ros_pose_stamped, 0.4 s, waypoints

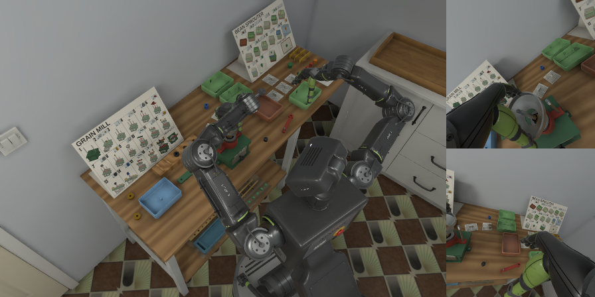R 435 -312 316, 4 25 -97, 98 -18 0, 96, tips 15 -12 123, 21 106 124, 4 106 125, -13 107 122, -28 104 102. L 528 -19 223, 0 0 -100, -97 -24 0, 96, tips 14 11 123, 24 -100 125, 6 -100 126, -10 -41 57, -22 -42 51. Base. Camera -218 490 1287, 49 -31 -81, -55 -83 -1
right_pose: {position: {x: 0.4347, y: -0.3124, z: 0.3159}, orientation: {x: -0.761, y: -0.636, z: -0.096, w: 0.082}}
right_gripper: {position: 0.0960}
right_thumb: {thumb_x: 0.0150, thumb_y: -0.0120, thumb_z: 0.1231}
right_index: {index_x: 0.0211, index_y: 0.1057, index_z: 0.1242}
right_middle: {middle_x: 0.0040, middle_y: 0.1063, middle_z: 0.1253}
right_ring: {ring_x: -0.0125, ring_y: 0.1067, ring_z: 0.1216}
right_little: {little_x: -0.0281, little_y: 0.1044, little_z: 0.1022}
left_pose: {position: {x: 0.5279, y: -0.0191, z: 0.2234}, orientation: {x: -0.789, y: 0.614, z: 0.001, w: 0.001}}
left_gripper: {position: 0.0960}
left_thumb: {thumb_x: 0.0140, thumb_y: 0.0113, thumb_z: 0.1232}
left_index: {index_x: 0.0244, index_y: -0.1000, index_z: 0.1248}
left_middle: {middle_x: 0.0060, middle_y: -0.1003, middle_z: 0.1258}
left_ring: {ring_x: -0.0096, ring_y: -0.0415, ring_z: 0.0565}
left_little: {little_x: -0.0218, little_y: -0.0418, little_z: 0.0511}
base: {forward: 0.0000, left: 0.0000, turn_left: 0.000}

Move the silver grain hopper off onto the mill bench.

right_pose: {position: {x: 0.4348, y: -0.3123, z: 0.3159}, orientation: {x: -0.761, y: -0.636, z: -0.096, w: 0.082}}
left_pose: {position: {x: 0.5280, y: -0.0189, z: 0.2255}, orientation: {x: -0.789, y: 0.615, z: 0.001, w: 0.001}}
left_gripper: {position: 0.0810}
left_thumb: {thumb_x: 0.0159, thumb_y: -0.0157, thumb_z: 0.1272}
left_index: {index_x: 0.0230, index_y: -0.0836, index_z: 0.1266}
left_middle: {middle_x: 0.0061, middle_y: -0.0891, middle_z: 0.1264}
left_ring: {ring_x: -0.0106, ring_y: -0.0435, ring_z: 0.0555}
left_little: {little_x: -0.0216, little_y: -0.0419, little_z: 0.0506}
base: {forward: 0.0001, left: -0.0001, turn_left: 0.000}
